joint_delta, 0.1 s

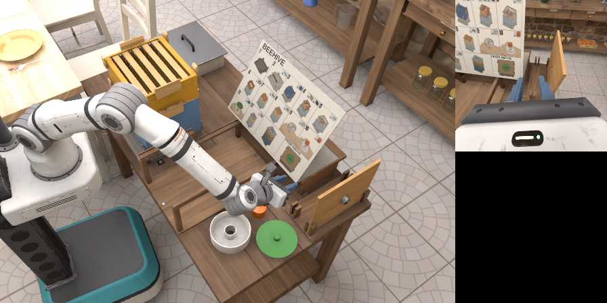R joints 48 52 81 82 52 52, 674 -418 249, 84 24 -49, 32 -94 9, 31. Torso joints 520. Base. Camera 226 -966 1288, 25 56 -79, 91 -42 0

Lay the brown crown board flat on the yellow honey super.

R520565424559507519500 B500500500
